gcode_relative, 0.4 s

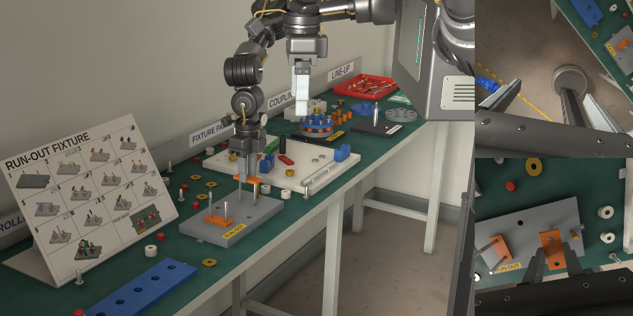R 495 -160 84, 0 0 -100, -56 -83 0, 31. L 400 330 442, 0 0 -100, 0 -100 0, 110. Base. Camera 487 1482 781, 2 -93 -37, -100 -2 0

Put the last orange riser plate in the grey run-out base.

T1 G91 G1 X0.6 Y-0.2 Z-10.0 A0.0 B0.0 C0.0 S0.1
